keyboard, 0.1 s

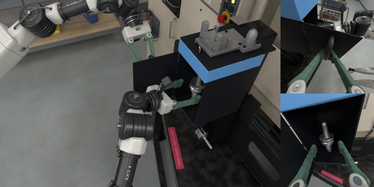R 172 676 607, 79 31 53, 56 1 -83, 80. L 36 629 689, 35 60 -72, -89 -1 -45, 15. Camera 2048, 0 75 66, 100 0 0

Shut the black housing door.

R> a14 s16 q3 L> x15
